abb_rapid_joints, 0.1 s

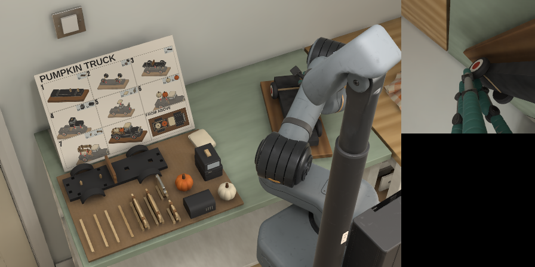R joints -25 85 68 97 127 53 -93, 612 -374 88, 75 -39 -53, -47 24 -85, 19. Torso joints 829. Base. Camera -516 731 1519, 58 -36 -73, -55 -83 -2
MoveAbsJ [-24.6,84.6,68.2,96.8,126.6,53.5,-93.4], vmax, fine, tool0;
g_MoveTo 19.1;
Set_torso [828.9];
Set_base [0.0,0.0,0.0];

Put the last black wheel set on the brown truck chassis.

MoveAbsJ [-24.7,84.7,69.1,96.4,126.7,54.0,-93.9], vmax, fine, tool0;
g_MoveTo 6.2;
Set_base [0.0,-0.2,0.0];
